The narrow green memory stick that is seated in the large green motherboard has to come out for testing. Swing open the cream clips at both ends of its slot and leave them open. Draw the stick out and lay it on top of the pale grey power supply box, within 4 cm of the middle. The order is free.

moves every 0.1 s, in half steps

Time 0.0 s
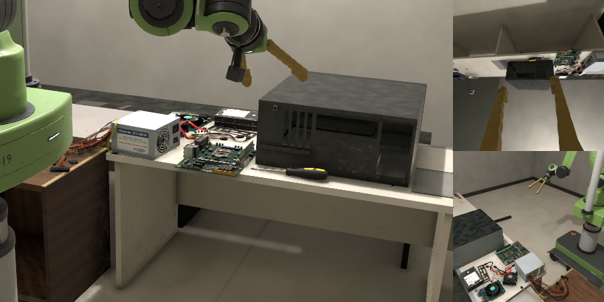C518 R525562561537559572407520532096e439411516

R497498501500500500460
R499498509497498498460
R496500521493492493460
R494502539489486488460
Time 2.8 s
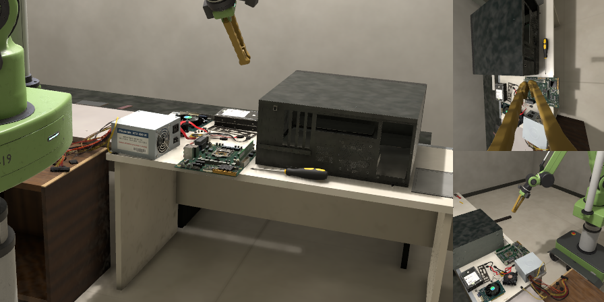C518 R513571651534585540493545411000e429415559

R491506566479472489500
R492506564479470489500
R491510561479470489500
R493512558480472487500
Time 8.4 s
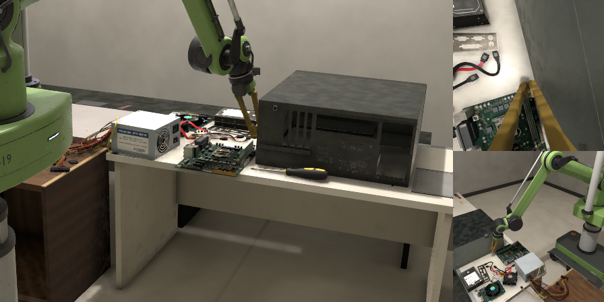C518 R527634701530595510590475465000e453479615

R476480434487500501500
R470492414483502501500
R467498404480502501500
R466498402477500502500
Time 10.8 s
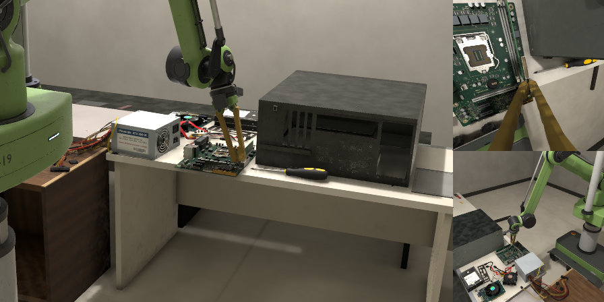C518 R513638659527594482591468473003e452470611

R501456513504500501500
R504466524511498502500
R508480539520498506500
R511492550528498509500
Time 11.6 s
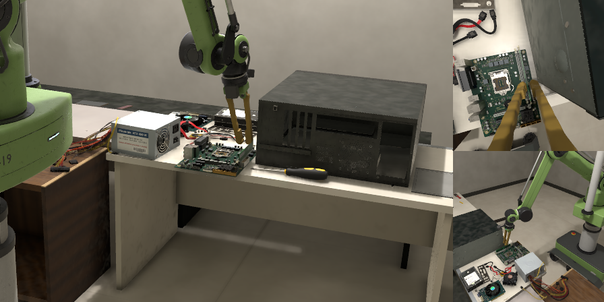C518 R517632677518597515594487467008e455464605

R507510533520500506500
R504522527511500502500
R503530514
R499534504
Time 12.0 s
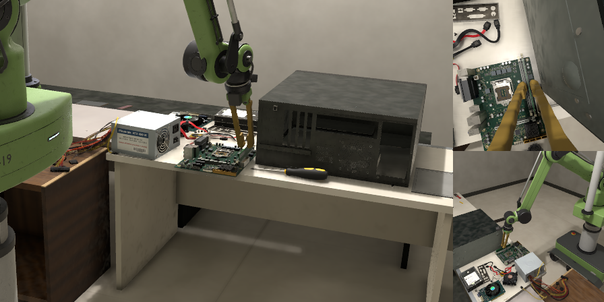C518 R518637682517596521594491466008e458468606

R498528499
R498520499
R498514499
R499512502
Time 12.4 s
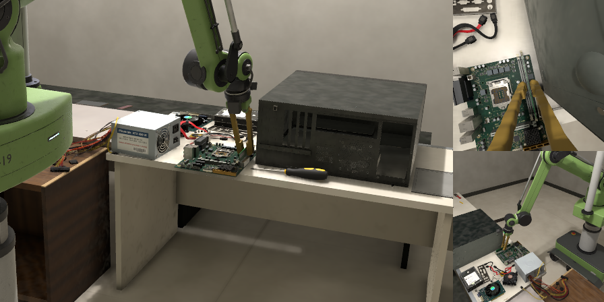C518 R518641682517596521594491466008e459472608

R499506502
hold
hold
R499502502500500500492
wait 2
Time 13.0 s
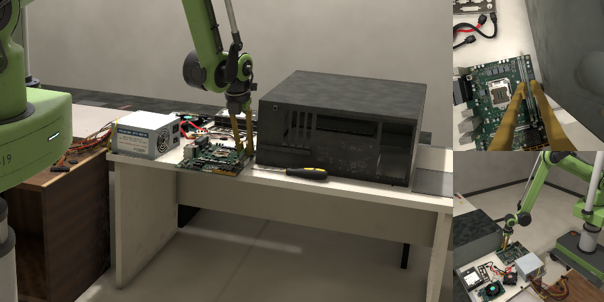C518 R518642682517596521594491466008e459473608

hold
hold
hold
hold
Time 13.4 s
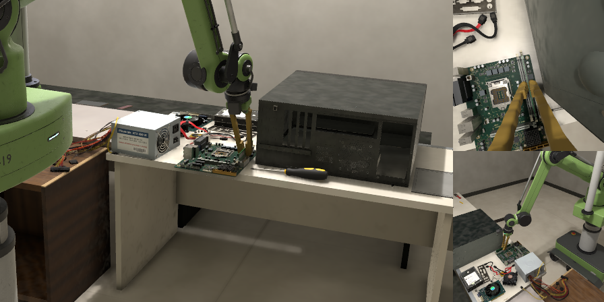C518 R518642682517596521594491466001e459473608

hold
R500500500502500497500
R500502500503502492500
R498500499504504486500
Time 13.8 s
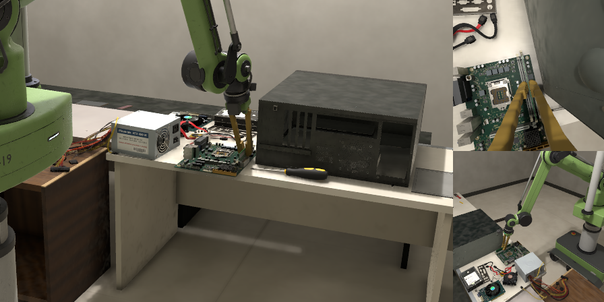C518 R518642682518596522594490466001e459473608

R497500501505504482500
R497500501503506481500
R499500502500506481500
R499498502500504488500
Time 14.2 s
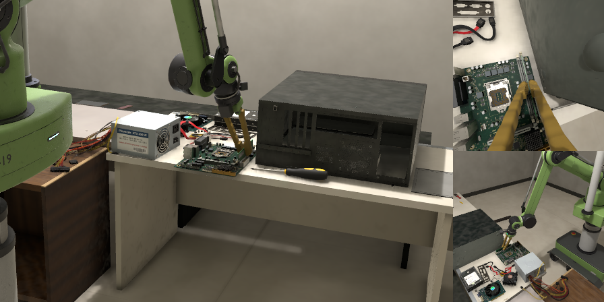C518 R518641681532592523590478463001e455473611

R499496502502502497500
R500494500504498505500
R500492500506496513500
R497490501505494515500
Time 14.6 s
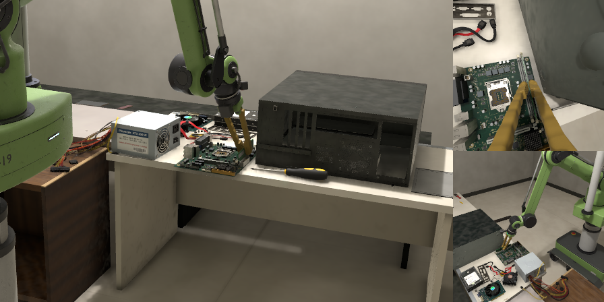C518 R518641682531592525591480463001e456472609

R498488499504496512500
R500490500502498508500
hold
R497498501
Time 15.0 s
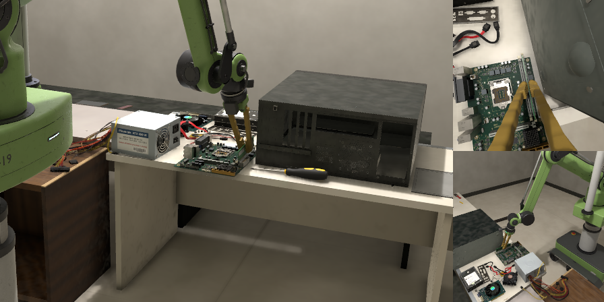C518 R518639682522593528593488465001e458470607

hold
hold
R499482502
R494466501
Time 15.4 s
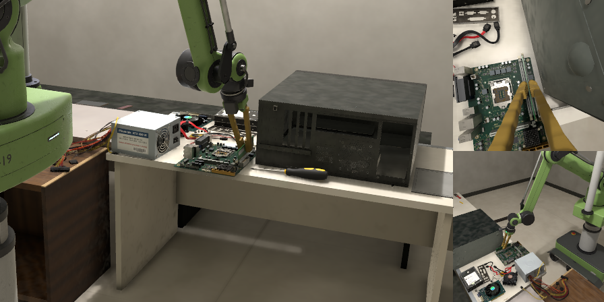C518 R518639682522593528593488465001e458469607

R482454502501498503500
R466452509501496506500
R441448514502494511500
R420446517503492514500
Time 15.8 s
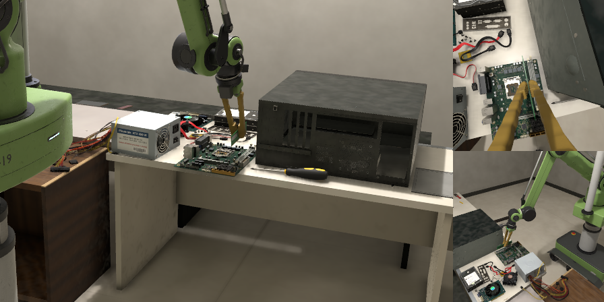C518 R510628683517594529594493467001e453460604

R410442518502492516500
R406444520504490517500
R403452521504490517500
R396462521502490518500
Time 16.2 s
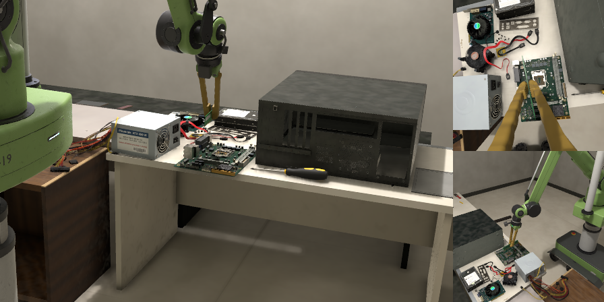C518 R490616687505595532596504474001e443450601

R392474523502490518500
R391486525504490519500
R389492524504490519500
R393496521504490519500
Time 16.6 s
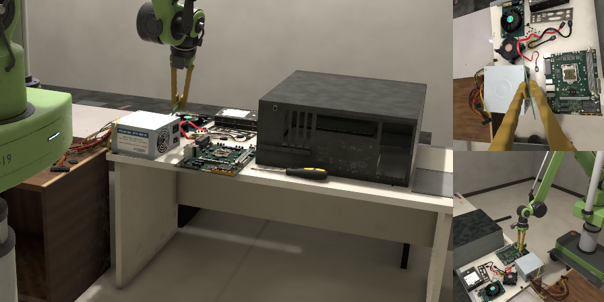C518 R467612692491594533597517480001e435446603

R404502519502490518500
R421508515502492516500
R436518514501496510500
R452528512
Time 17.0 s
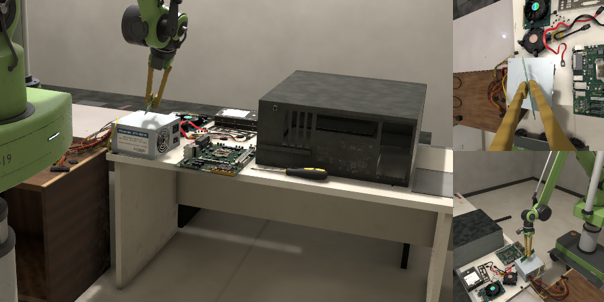C518 R449614695480592534595527486001e430448606

R467532507
R481530504
R492524502
R497518501
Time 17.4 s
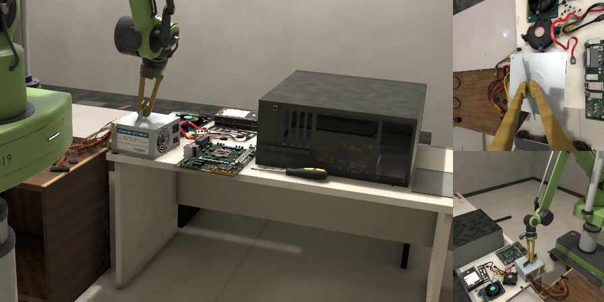C518 R444620696479592534595527486001e430453611

R497510501
hold
hold
hold
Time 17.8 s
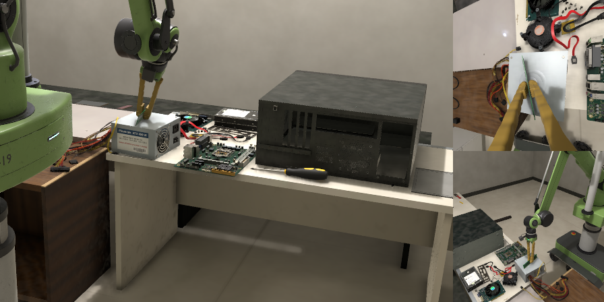C518 R444622696479592534595527486001e430454611

R501496498500500500540
R503494499500500500540
R506494499500500500540
R507494500500500500540
